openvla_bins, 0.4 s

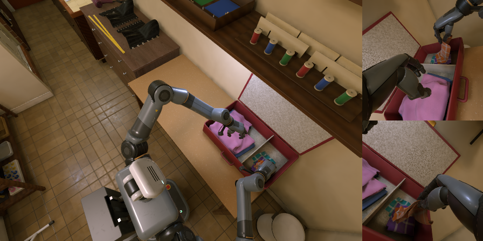R 485 261 1022, 34 19 92, 72 -68 -12, 0, tips 15 37 125, 24 49 124, 6 48 125, -14 43 57. L 327 92 1060, 9 51 86, -99 -6 15, 44, tips 17 -16 124, 26 -77 125, 6 -77 124, -13 -41 67. Base. Camera 1218, 0 -47 -88

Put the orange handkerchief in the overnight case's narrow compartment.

118 141 137 120 119 133 0 128 128 128 128 128 128 128 128 128 128 128 128 128 128 128 128 128 128 118 128 128 128 128 128 128 128 128 128 128 128 128 128 128 128
